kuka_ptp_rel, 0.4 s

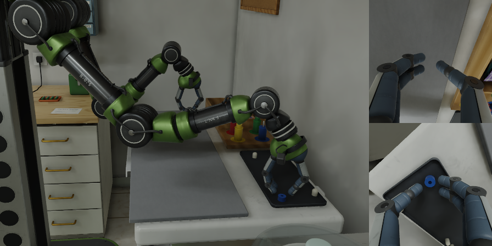R joints 19 39 73 -7 -73 -169, 706 -449 40, -1 1 -100, -87 50 1, 27, tips 0 -23 145, 12 21 147, -12 22 147. L joints -15 14 123 -10 -97 -169, 530 121 80, 0 0 -100, 100 1 0, 19, tips 0 18 145, 12 -17 146, -12 -17 146. Torso joints 548. Base. Camera 342 -1245 513, 12 93 -34, 99 -12 2

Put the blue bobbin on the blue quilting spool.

R: PTP_REL {A1 -0.03, A2 -0.55, A3 -1.16, A4 -0.09, A5 1.70, A6 0.26}
R: GRIP(27.2)
L: GRIP(19.2)
